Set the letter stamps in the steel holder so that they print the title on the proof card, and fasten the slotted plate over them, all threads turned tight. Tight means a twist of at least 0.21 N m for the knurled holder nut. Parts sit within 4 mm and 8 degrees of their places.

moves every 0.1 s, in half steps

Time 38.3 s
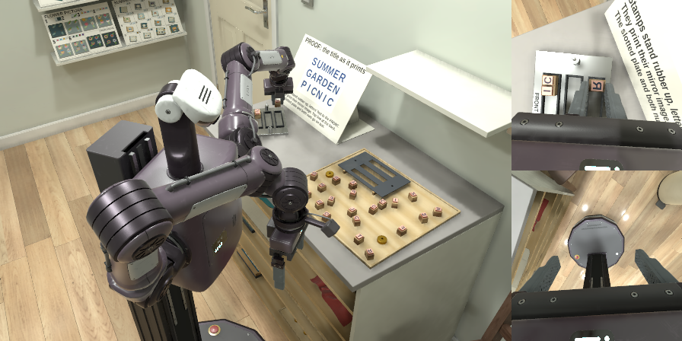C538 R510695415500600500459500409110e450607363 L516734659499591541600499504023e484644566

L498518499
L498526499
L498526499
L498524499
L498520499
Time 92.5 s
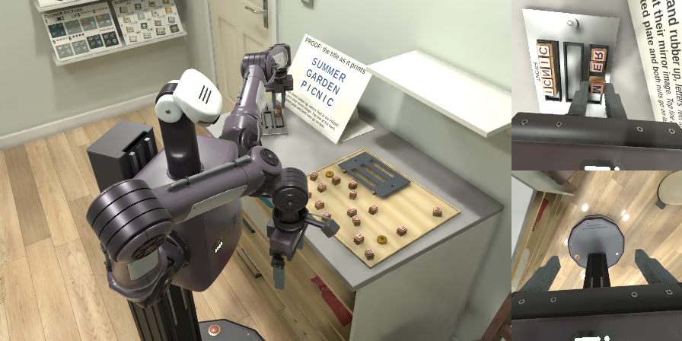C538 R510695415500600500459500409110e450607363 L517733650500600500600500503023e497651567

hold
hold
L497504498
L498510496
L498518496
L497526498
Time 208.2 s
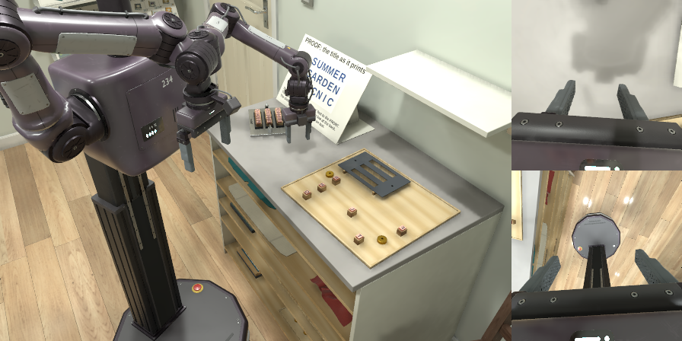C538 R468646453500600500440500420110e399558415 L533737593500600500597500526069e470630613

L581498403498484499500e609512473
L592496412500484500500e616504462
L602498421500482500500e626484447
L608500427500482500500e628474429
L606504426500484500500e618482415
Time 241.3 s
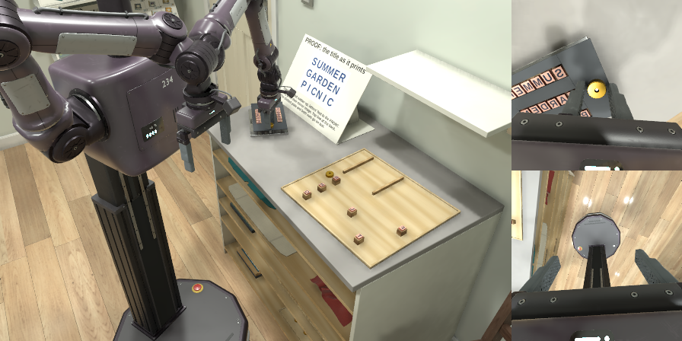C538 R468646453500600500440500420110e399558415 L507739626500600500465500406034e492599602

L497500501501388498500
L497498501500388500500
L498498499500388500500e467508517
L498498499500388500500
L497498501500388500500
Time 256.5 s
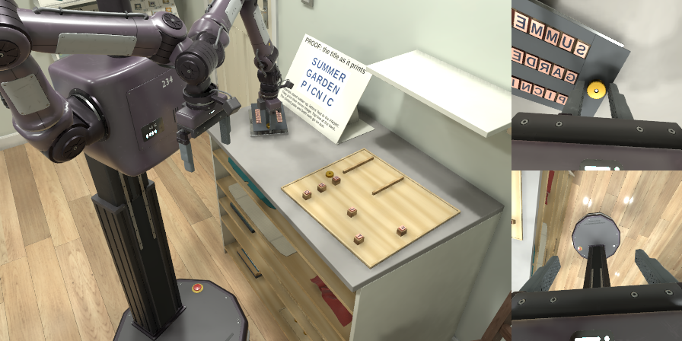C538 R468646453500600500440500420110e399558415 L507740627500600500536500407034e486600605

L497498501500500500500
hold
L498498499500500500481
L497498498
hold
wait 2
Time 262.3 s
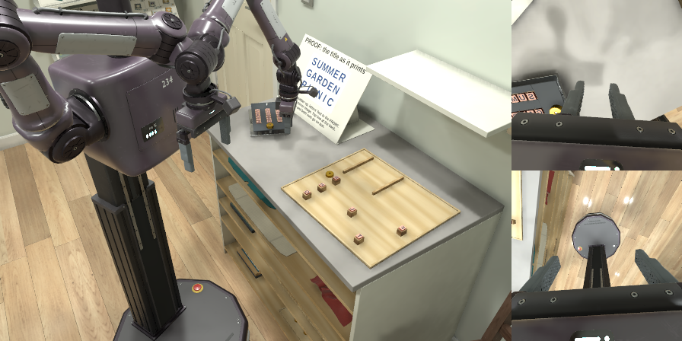C538 R468646453500600500440500420110e399558415 L524730601500600500487500401036e489592600

L537498440500398500500e495532518
L539498442501396498500e500538519
L540498440501396498500e507540514
L538500439498398499500
L537500440498398499500
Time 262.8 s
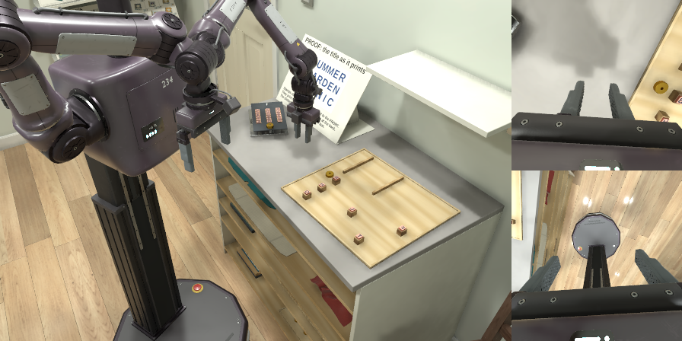C538 R468646453500600500440500420110e399558415 L534730586500600500569500428036e490602604

L539500442500396500500
L539504442500396500500
L537512440500396500500
L537518440500398500500
L540520440500398500500
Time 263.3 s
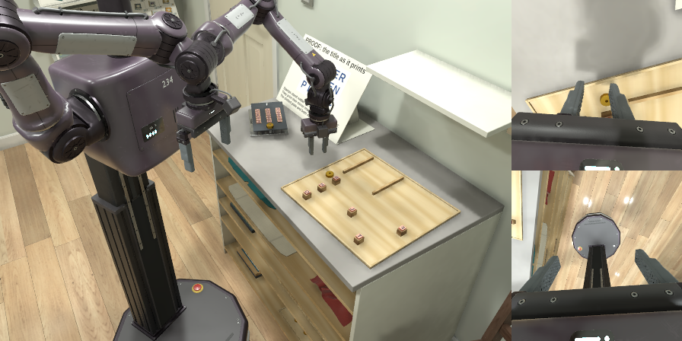C538 R468646453500600500440500420110e399558415 L547733568500600500596500529036e498615602

L539520442500400500500
L531520449500412500500
L524518460501428498500
L515514474501454498500
L506508487500476500500
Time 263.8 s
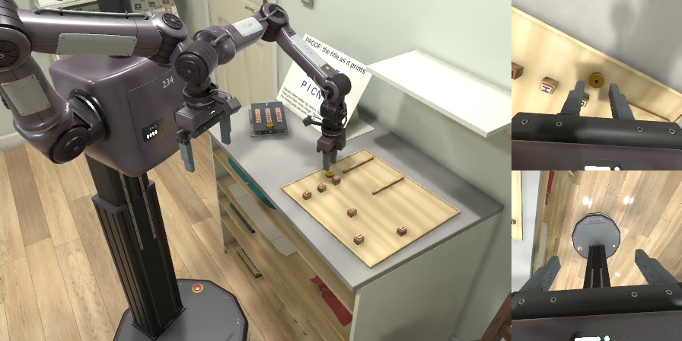C538 R468646453500600500440500420110e399558415 L554738557500600501559499581036e507627597

L501502496498490499500
hold
L497498501500500500500
hold
hold
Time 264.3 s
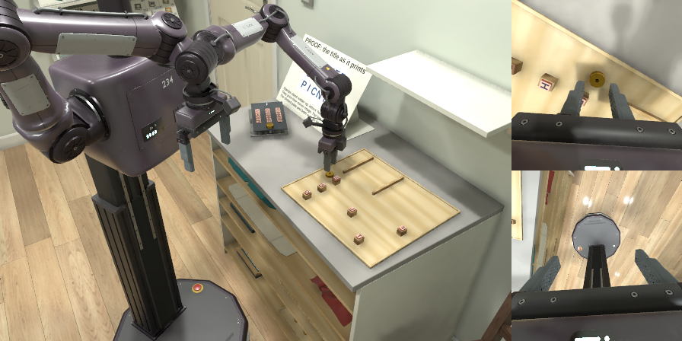C538 R468646453500600500440500420110e399558415 L555739557500600500555500583036e508627597

L498506499
L498512499
L497518501
L497524501
L497526501
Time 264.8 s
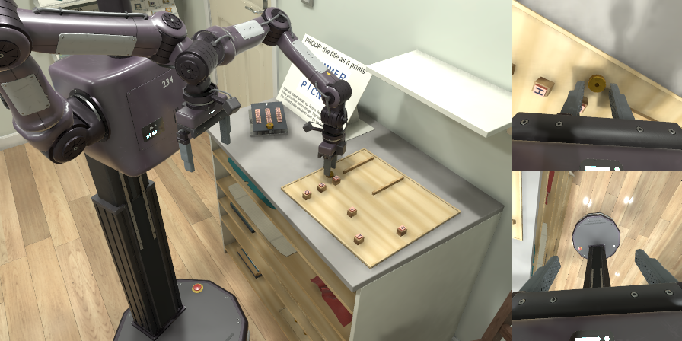C538 R468646453500600500440500420110e399558415 L555744557500600500555500583036e509630595

L498522499
L498514499
L497508501
hold
hold
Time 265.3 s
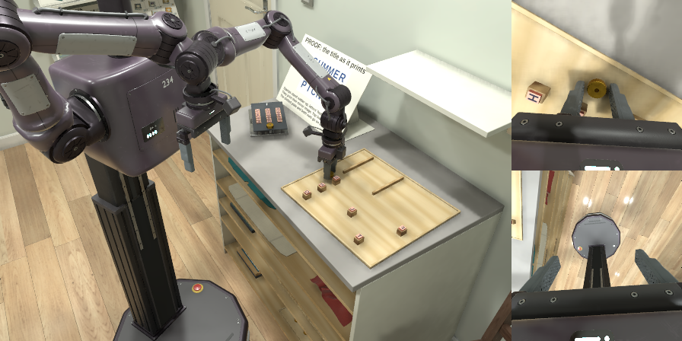C538 R468646453500600500440500420110e399558415 L555747557500600500555500583036e510632594

L498496499501500498479
hold
hold
hold
hold
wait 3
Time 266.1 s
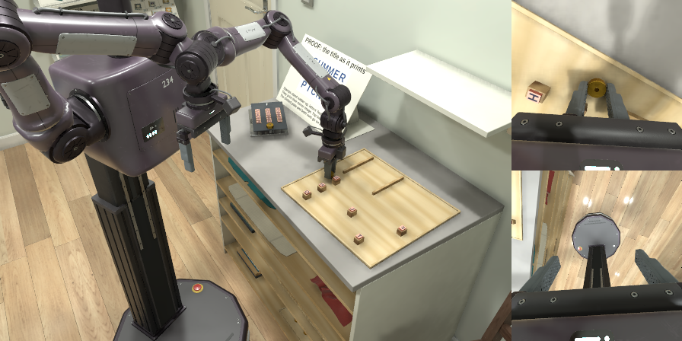C538 R468646453500600500440500420110e399558415 L555747557501600500555499583027e510632594

L496486499
L496472499
L496460502500498500500
L493456510500496500500
L484460532500488500500
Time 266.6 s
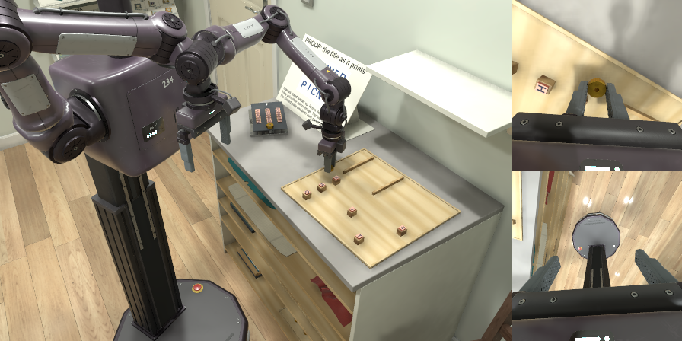C538 R468646453500600500440500420110e399558415 L554740558501600501554499584027e507627597

L474464554498476499500
L460464582497464501500e450444532
L450464606499454502500
L445464617500450500500
L442466620500450500500
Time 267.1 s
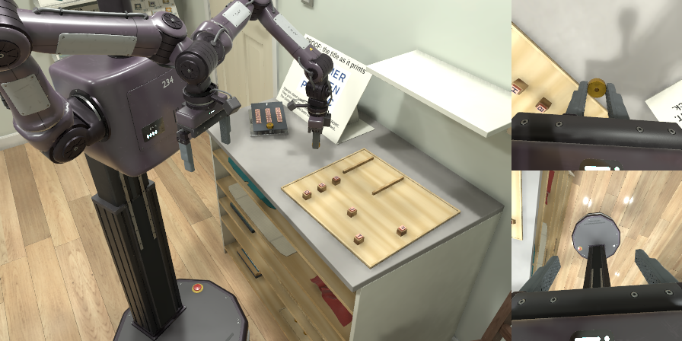C538 R468646453500600500440500420110e399559415 L544730582500600500520500598027e493610605

L444470621500448500500
L444478621500448500500
L444488621500448500500
L444496621500448500500e460492510
L444500621500448500500
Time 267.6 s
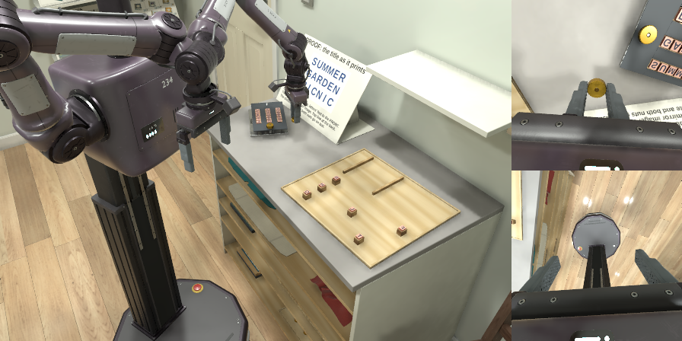C538 R468646453500600500440500420110e399558415 L529726616500600500470500595027e478600608

L444502621500448500500
L444506621501448498500
L444508621501448498500
L442510620502448501500
L446510615502450501500
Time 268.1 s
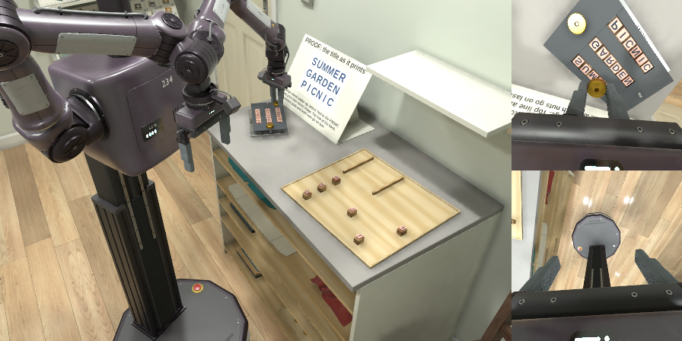C538 R468646453500600500440500420110e399558415 L513728651500600500427500568027e473606611

L454510599501458498500
L464510577501466498500
L475506548502478501500
L487502523502490501500
L494500508
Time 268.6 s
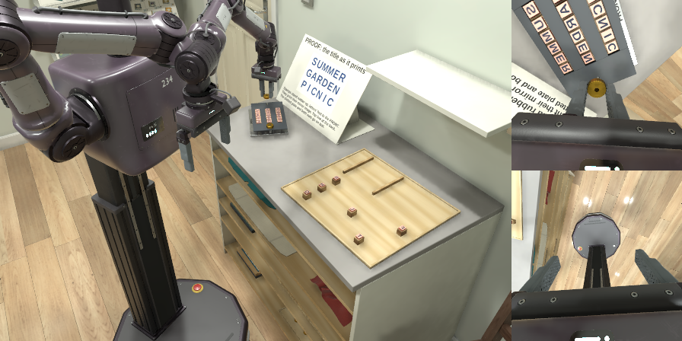C538 R468646453500600500440500420110e399558415 L505731669500600500411500546027e474616612

L497498501
hold
hold
L497504501
L497512501498500499500
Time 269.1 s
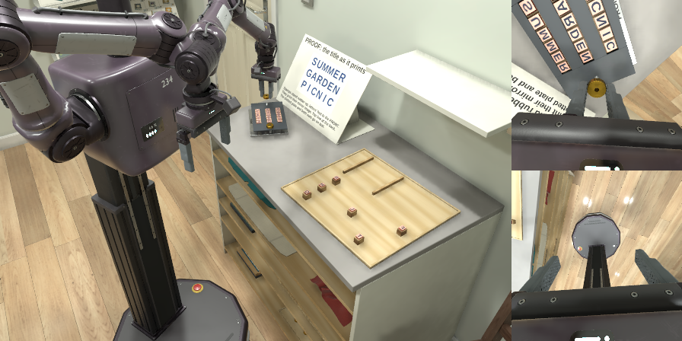C538 R468646453500600500440500420110e399558415 L505732670500600500411500546027e474616612

L498518499e501526503
L498520499e498530503
L496520499
L496518499
L498512499
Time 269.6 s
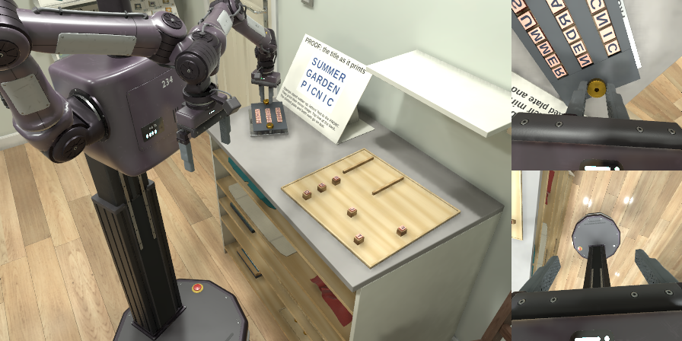C538 R468646453500600500440500420110e399559415 L505738670500600499411501546027e474623613

L498506499e500518500
L498504499e497518501
L498504499
L497502501
hold
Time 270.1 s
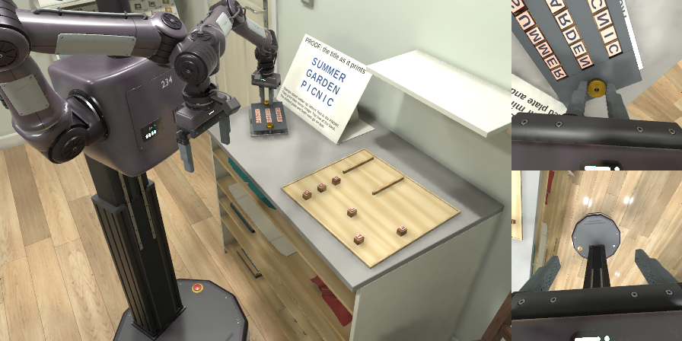C538 R468646453500600500440500420110e399559415 L505739670500600500411501546027e474625613

hold
L497502501500528500500
L498502499500560500500e504502501
L498502499501586498500e499502502
L498502499501604498500e502500501
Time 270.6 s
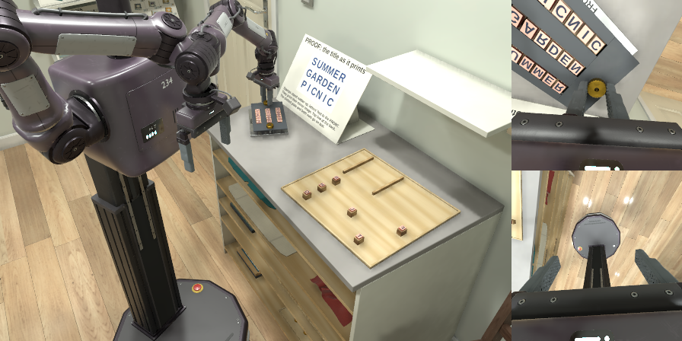C538 R468646453500600500440500420110e399559415 L505739670501600500444501583027e474625613

L498502499502612501500e504504501
L497502498502614501500e503502499
L496502499500614500500
L496502499500614500500
L496502499500614500500
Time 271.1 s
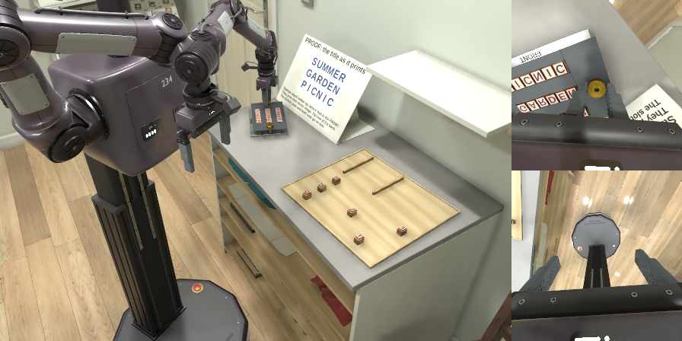C538 R468646453500600500440500420110e399558415 L505739669500600500548500588027e475624613

L496502499500614500500
L496502499500614500500
L496502499502614501500
L497502501503612499500
L497502501500612500500
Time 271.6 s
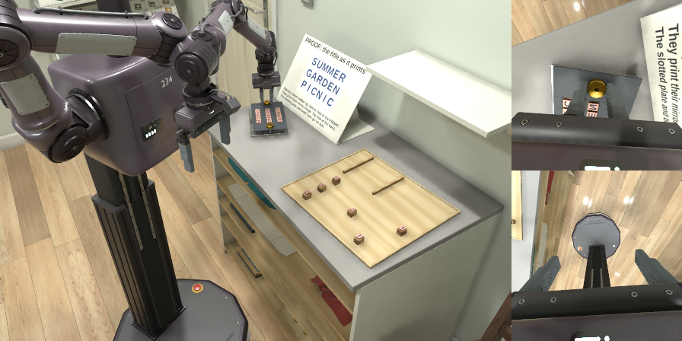C538 R468646453500600500440500420110e399558415 L505739669500600500600500499026e475623613

L497500501500614500500
L497500501500614500500
L497500501500614500500
L497500501501614498500
L497500501501614498500
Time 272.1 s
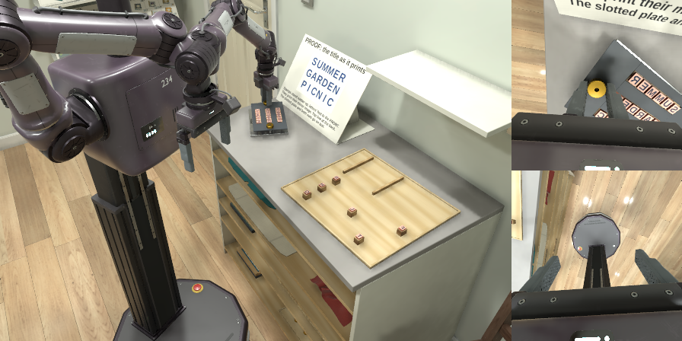C538 R468646453500600500440500420110e399558415 L505739669500600500545500411026e475623613

L497500501500614500500
L497500501500612500500
L497500501500612500500
L497500501501614498500
L497500501501610498500
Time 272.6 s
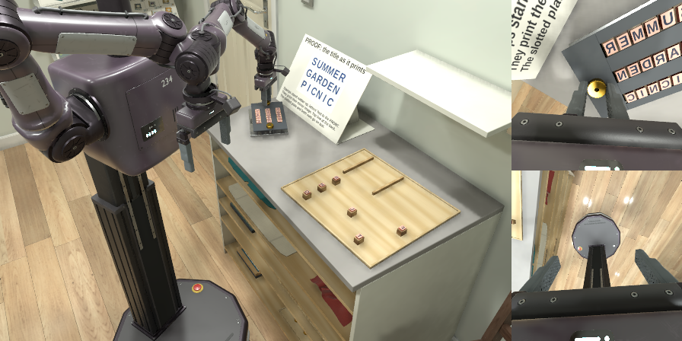C538 R468646453500600500440500420110e399558415 L505739670501600500443500418026e475623613

L497500501502594501500
L497500501502572501500
L497500501500540500500
hold
L497500501500502500500
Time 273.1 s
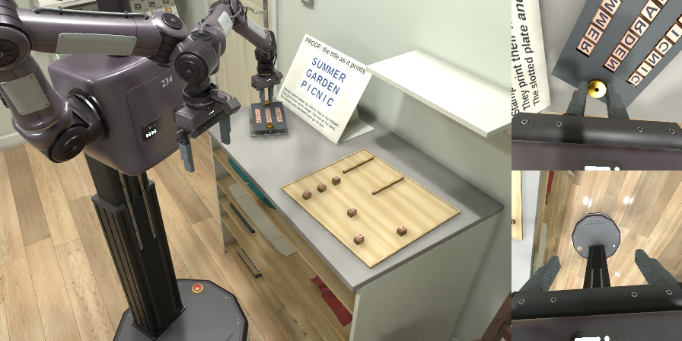C538 R468646453500600500440500420110e399558415 L505739670500600500413500451026e475624613

hold
hold
L497500501500500500510
L497500501500500500507
hold
hold
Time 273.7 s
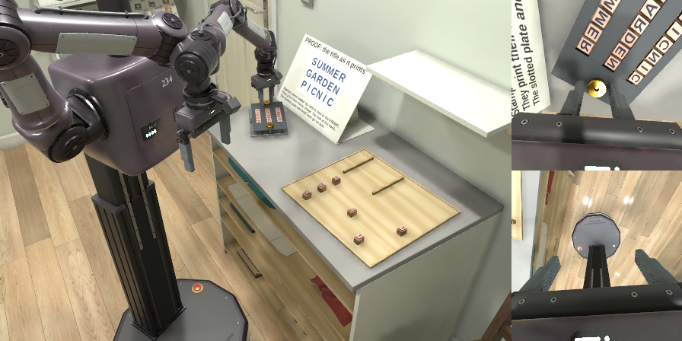C538 R468646453500600500440500420110e399558415 L505740670500600500413500451036e474625613

L498498499500494500500
L498496496500470500500
L498494496501442498500
L497496498501418498500
L497498498500400500500e487530501
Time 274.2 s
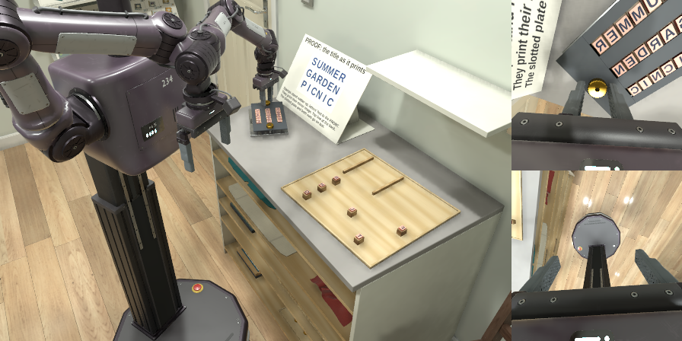C538 R468646453500600500440500420110e399558415 L505739670501600500432501426033e472626613

L498498499500392500500
L496498499500390500500
L497498498498390499500
L497498498498392499500e498538496
L498498499500392500500
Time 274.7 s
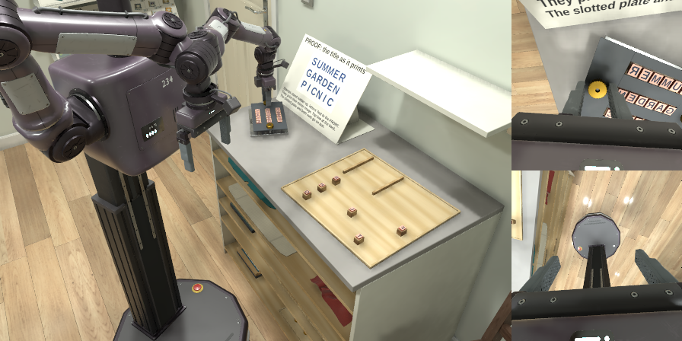C538 R468646453500600500440500420110e399558415 L505739670501600500540500408033e469635613

L497498498500390500500
L497498498500390500500
L497498498500392500500
L497498498500392500500
L497498498500392500500
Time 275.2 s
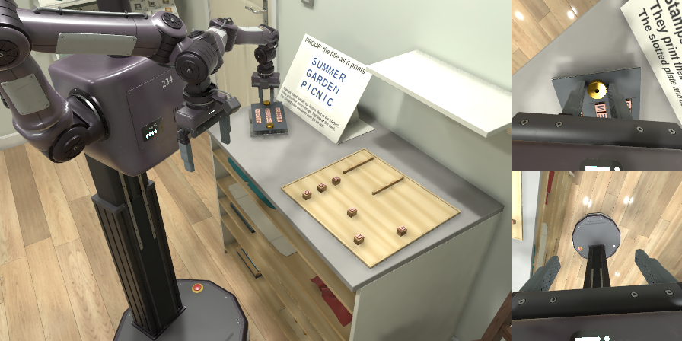C538 R468646453500600500440500420110e399559415 L505739670500600500600500490033e468642612

L497498498500390500500
L498498496498390499500
L499498497498390499500
L498498499500390500500
L498498499500392500500
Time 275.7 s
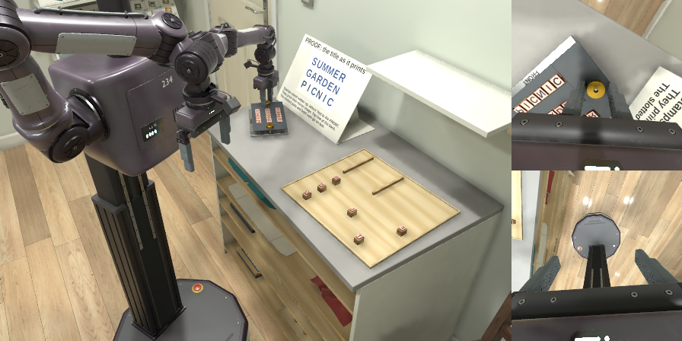C538 R468646453500600500440500420110e399559415 L505739670500600500556500583033e469646611

L495498497500392500500
L498496496500390500500
L497498498500390500500
L497498498500390500500
L498498496500392500500
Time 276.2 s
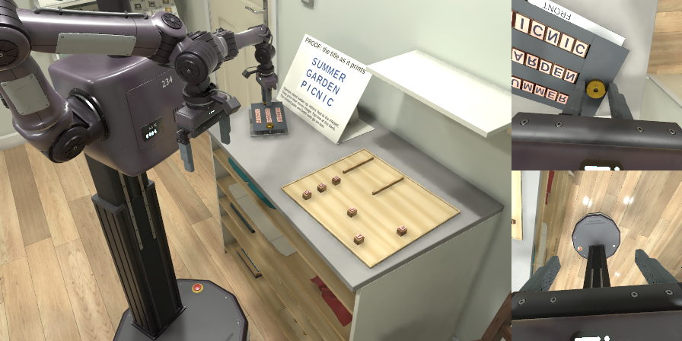C538 R468646453500600500440500420110e399559415 L505739670500600500455500589033e468650610

L499498497498390499500
L497498498498390499500
L497498498500390500500
L497498498500392500500
L498498499500392500500
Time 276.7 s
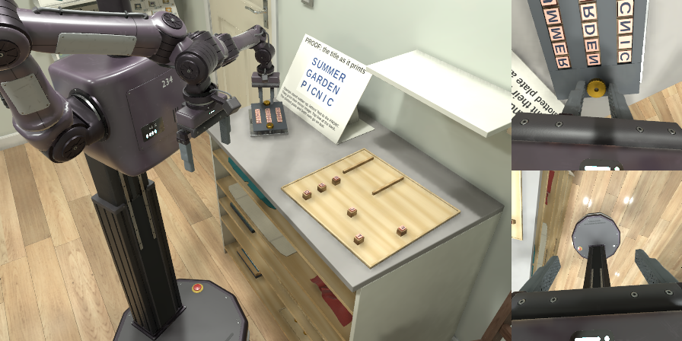C538 R468646453500600500440500420110e399559415 L505739670501600500400501505033e468653608

L498498499500390500500
L497498498500390500500
L497498498500394500500
L498498499501410498500
L498498499501430498482e498522489
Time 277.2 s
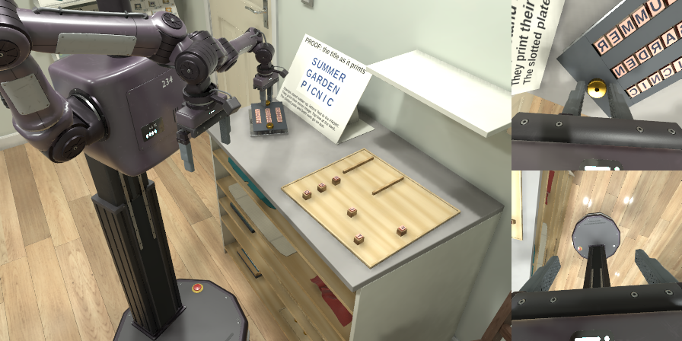C538 R468646453500600500440500420110e399559415 L505739670501600500442500418033e467657607

L497498498500462500500
L498498496500488500500
L498498499
hold
hold
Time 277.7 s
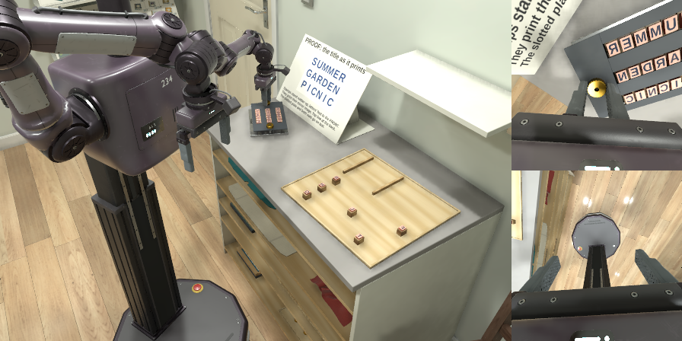C538 R468646453500600500440500420110e399558415 L505739670501600500458500409027e466659606

L498498499500506500500
L498498499500528500500
L498500499500556500500
L498500499500582500500
L498500499500598500500
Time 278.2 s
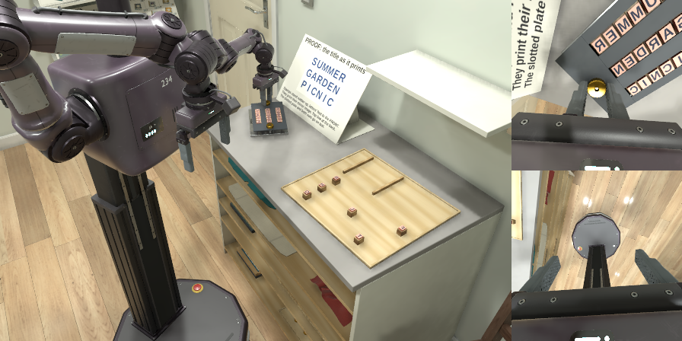C538 R468646453500600500440500420110e399558415 L505739670501600500425500433027e467657607

L498500499500604500500
L498500499500606500500
L498500499500606500500
L497500498501606498500
L497500498501608498500
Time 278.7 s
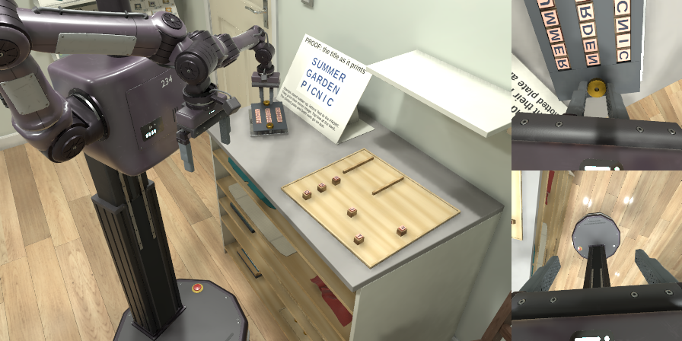C538 R468646453500600500440500420110e399558415 L505739670501600500404501529027e468653608

L497500498500608500500
L497500498500606500500
L497500498500606500500
L497500498502606501500
L496500499502606501500
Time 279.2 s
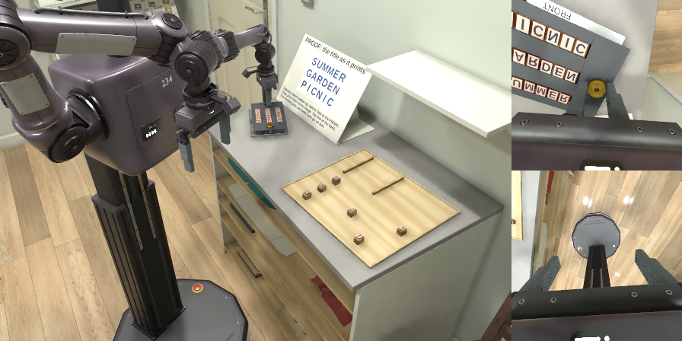C538 R468646453500600500440500420110e399558415 L506739670501600500467501594027e469650609

L496500499500608500500
L496500499500608500500
L496500499502606501500
L496500499502606501500
L497500501500606500500
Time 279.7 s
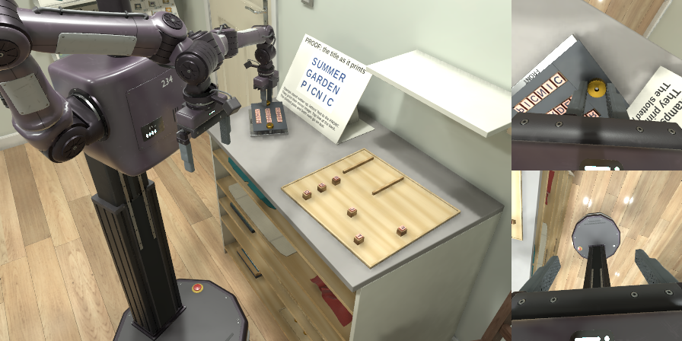C538 R468646453500600500440500420110e399558415 L505739669500600500564500577027e469647610

L497500501500606500500
L496500502503608499500
L496500502503608499500
L496500502502606501500
L497500501502606501500
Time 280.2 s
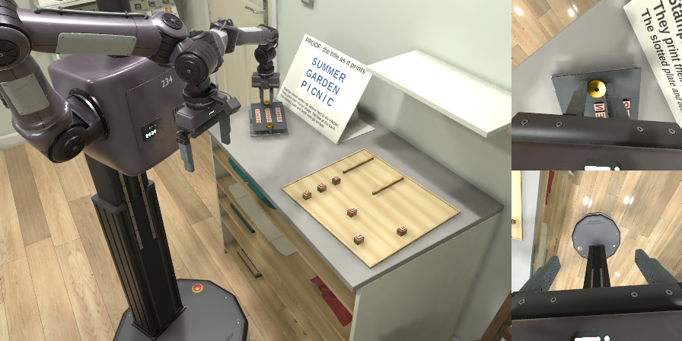C538 R468646453500600500440500420110e399558415 L505739669500600500596500474027e469642612

L499500502501606498500
L499500502500608500500e506484502
L499500502502608501500
L499500502503606499500
L499500502501606498500
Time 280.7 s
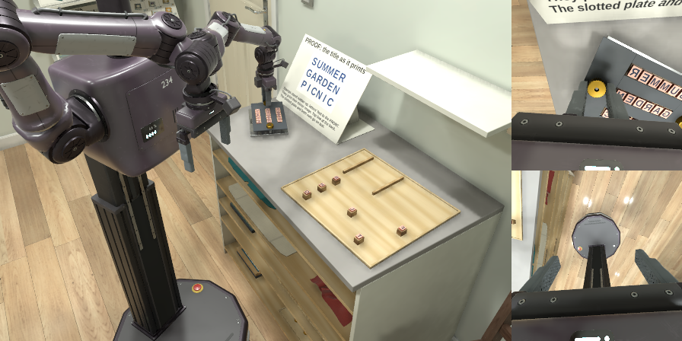C538 R468646453500600500440500420110e399559415 L505739669500600500527500404027e469635613

L499500502500604500500
L499500502502590501500e511482498
L498500499503568499500
L498500499501538498500
hold
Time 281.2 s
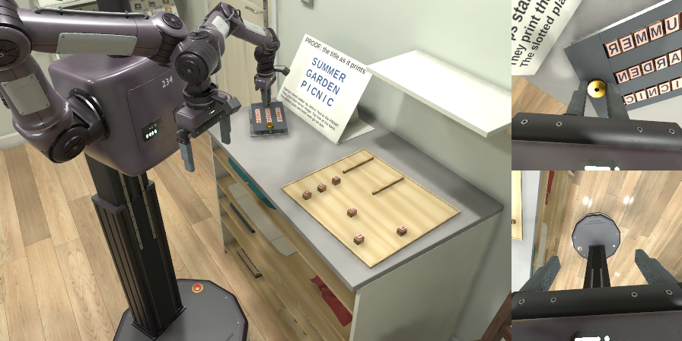C538 R468646453500600500440500420110e399558415 L505740670501600500456500410027e470630613

hold
L498500499500498500510
L498500499500498500507
hold
hold
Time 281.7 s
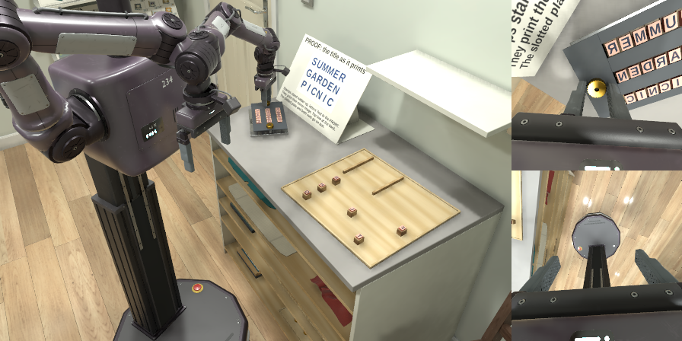C538 R468646453500600500440500420110e399558415 L505740670501600500455500410034e470630613

L500498500500494500500
L498496499500472500500
L498496499500446500500
L497498498500420500500
L497498498500400500500
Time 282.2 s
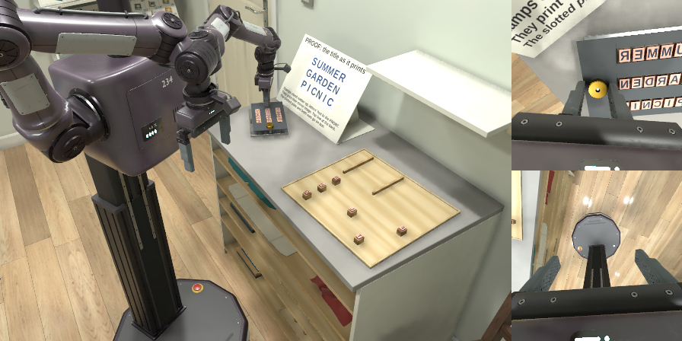C538 R468646453500600500440500420110e399558415 L505740670500600500494500400034e470633613

L497498498500394500500e496536495
L498498499500394500500
L497498498500394500500
L497498498500394500500
L497498498500394500500
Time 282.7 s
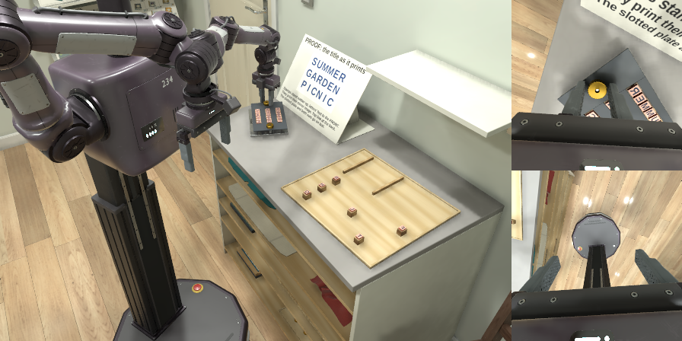C538 R468646453500600500440500420110e399558415 L505740670500600500576500435034e469640612

L498498496500394500500
L497498498500394500500
L497498498500394500500
L497498498500394500500
L498498496500394500500
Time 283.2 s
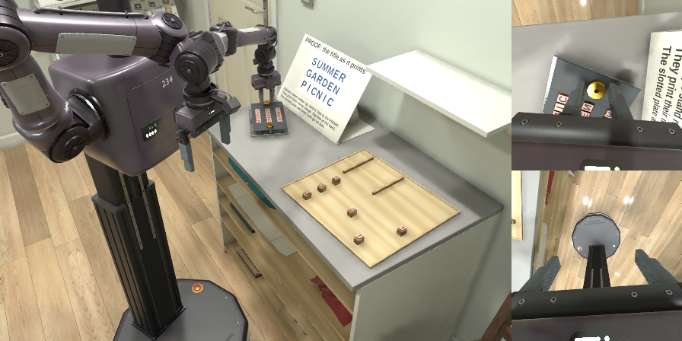C538 R468646453500600500440500420110e399558415 L505740670500600500591500542034e469645611

L498498496500394500500
L497498498500394500500
L498498499500394500500
L498498499500394500500
L498498496501394498500
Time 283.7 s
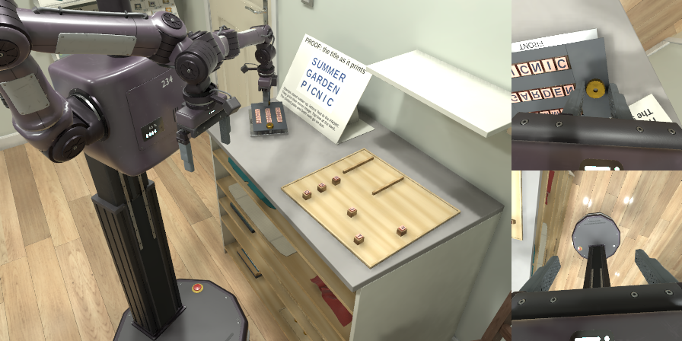C538 R468646453500600500440500420110e399558415 L505740670500600500510500599034e470648610

L495498497500392500500
L497498498500392500500
L499498497500394500500
L497498498500394500500
L497498498501392498500
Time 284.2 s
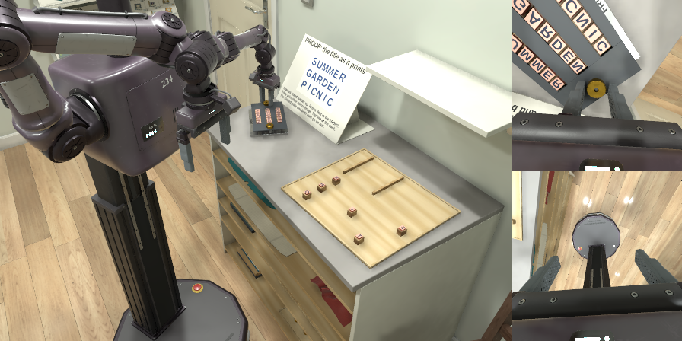C538 R468646453500600500440500420110e399558415 L505740670500600500420500559034e469652609

L497498498501394498500
L498498499498394499500
L498498499498392499500
L499498497500394500500
L497498498500394500500
